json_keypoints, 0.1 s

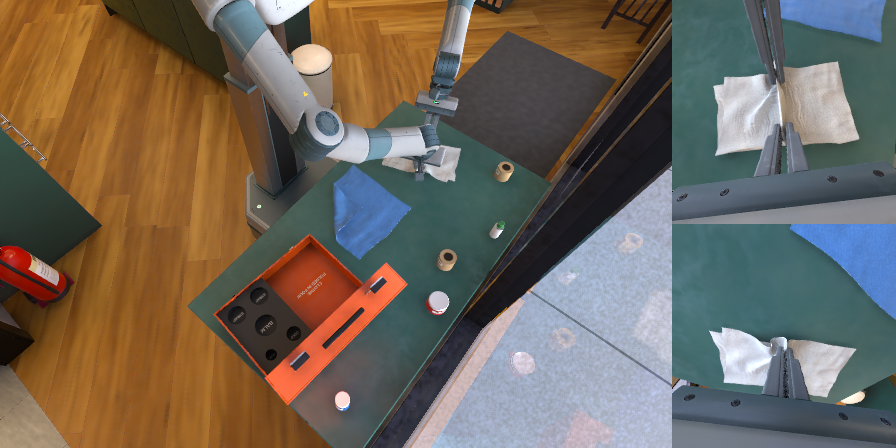R 553 53 26, -15 38 -91, -93 -36 0, 3. L 518 147 25, 14 -38 -91, -93 -36 0, 9. Base. Camera 880 -758 1103, -32 38 -87, 77 63 -1
{"right": {"points": [570.8, 7.4, 135.4, 563.9, 57.1, 25.8, 542.6, 48.9, 25.8]}, "left": {"points": [500.7, 193.2, 134.7, 504.4, 142.1, 25.2, 531.2, 152.3, 25.1]}, "base": [0.0, 0.0, 0.000]}

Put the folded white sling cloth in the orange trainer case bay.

{"right": {"points": [570.3, -12.3, 186.2, 563.2, 37.0, 76.6, 544.4, 30.3, 76.6]}, "left": {"points": [503.8, 176.1, 186.7, 508.0, 126.1, 77.0, 532.4, 134.7, 77.0]}}
